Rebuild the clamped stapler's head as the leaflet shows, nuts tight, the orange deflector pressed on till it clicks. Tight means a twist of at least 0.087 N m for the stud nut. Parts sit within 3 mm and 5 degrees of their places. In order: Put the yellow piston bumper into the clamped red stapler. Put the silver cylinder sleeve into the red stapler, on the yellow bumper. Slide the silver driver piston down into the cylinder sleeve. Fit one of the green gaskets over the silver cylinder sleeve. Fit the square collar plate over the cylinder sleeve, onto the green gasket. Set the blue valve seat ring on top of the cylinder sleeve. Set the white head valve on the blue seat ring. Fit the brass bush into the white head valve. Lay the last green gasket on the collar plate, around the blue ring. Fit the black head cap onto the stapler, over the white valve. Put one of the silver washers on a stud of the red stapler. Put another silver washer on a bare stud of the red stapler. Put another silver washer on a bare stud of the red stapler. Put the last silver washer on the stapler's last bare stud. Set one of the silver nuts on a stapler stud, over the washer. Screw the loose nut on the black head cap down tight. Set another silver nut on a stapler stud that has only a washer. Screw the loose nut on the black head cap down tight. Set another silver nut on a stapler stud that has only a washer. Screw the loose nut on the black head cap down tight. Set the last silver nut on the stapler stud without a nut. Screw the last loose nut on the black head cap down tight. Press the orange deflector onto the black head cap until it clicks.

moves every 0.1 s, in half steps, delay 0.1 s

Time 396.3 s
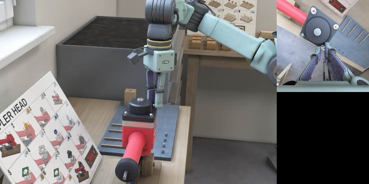C520 R516605527500600500469500595010e546560610

R499500497500552500500e495508497
hold
hold
hold
R496500502500468500505
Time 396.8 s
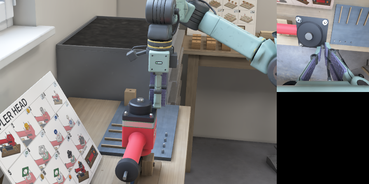C520 R516605526500600500506500600010e546559610

R497500505500438500500
R494500506499420502500
R498500503499418502500
R499500502500426500500
R499502502500436500500
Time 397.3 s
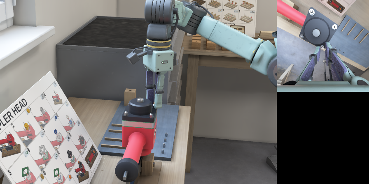C520 R516605527500600500458500591015e545564610

R497502501500462500500
hold
hold
hold
R502498501500516500485
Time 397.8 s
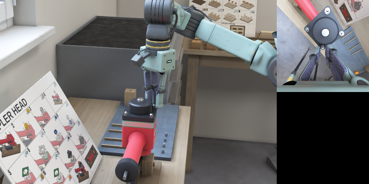C520 R515606527500600500432500574015e543567610

R502498501500530500500
R501500498500536500500
R501500498502538501500
R501500498500538500500
R500500500500536500500e503494499
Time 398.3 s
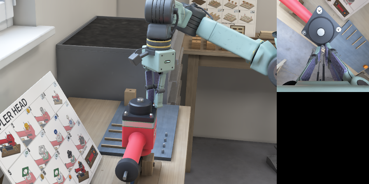C520 R516605527500600500451500587011e544564610

R500500500500536500500
R498500499500536500500
R498500499500536500500
R498500499500536500500
R500500500502538501500
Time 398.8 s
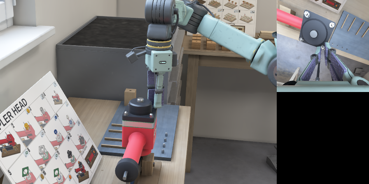C520 R516605526500600500482500598009e545562610

R500500500502538501500
R500500500500496500500
hold
hold
R500500500500498500500
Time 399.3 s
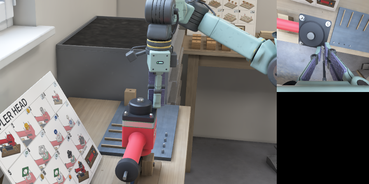C520 R516605526500600500494500600009e546560610

hold
R500500500500500500500
R500500500500506500500
R500500500500516500500
R500500500500522500500
R500500500500522500500
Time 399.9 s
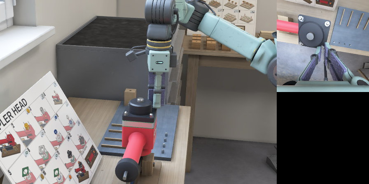C520 R516605526500600500500500600009e546560610

R500500500500518500500
R500500500500514500500
hold
hold
hold
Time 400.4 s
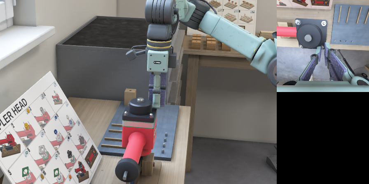C520 R516605526500600499511501599009e547558610

R500500500502508501500
R500500500502512501500
R500500500500516500500
R500500500501516498500
R500500500501512498500
R500500500500510500500
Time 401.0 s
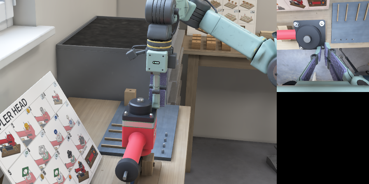C520 R516605526500600500520500598009e547557609

hold
hold
hold
R499500502500502500510
R499500502500502500506
